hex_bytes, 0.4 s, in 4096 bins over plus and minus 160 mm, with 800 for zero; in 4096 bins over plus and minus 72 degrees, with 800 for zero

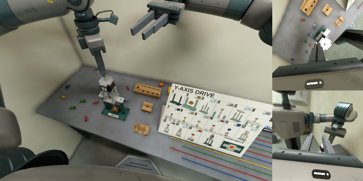R 12 137 370, -66 26 -70, -73 0 69, 40. L -151 297 359, 0 100 -1, 48 0 -88, 3. Base. Head 9 50. Camera 1397, 0 77 64, 100 0 0

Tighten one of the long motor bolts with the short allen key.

800800800800800800AFC7FB7F67AB7F6805558FF1800800800800800
